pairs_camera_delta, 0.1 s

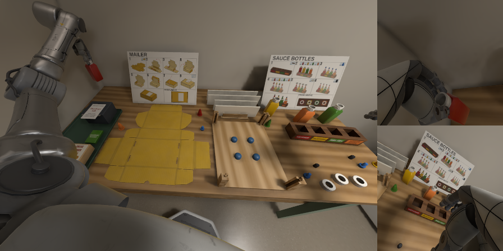R 574 12 366, 0 66 75, 33 -71 63, 104, tips 9 -10 133, 25 112 135, 6 113 135, -11 113 131. L -566 -365 709, 0 66 75, 44 68 -59, 22, tips 15 -30 134, 26 -69 135, 5 -68 134, -11 -46 61. Base. Camera 530, 0 -66 -75

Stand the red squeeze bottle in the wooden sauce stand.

R: position x=+0 y=+0 z=+0 middle middle_x=+0 middle_y=+0 middle_z=+0 | L: position x=+0 y=-35 z=-40 rotation rx=-0.1 ry=-0.1 rz=+0.1 grip=-15 thumb thumb_x=+2 thumb_y=-29 thumb_z=-10 index index_x=-3 index_y=+15 index_z=-5 middle middle_x=+0 middle_y=+13 middle_z=-6 ring ring_x=+0 ring_y=-1 ring_z=-1 | base forward=+0 left=+0 turn_left=+0.0
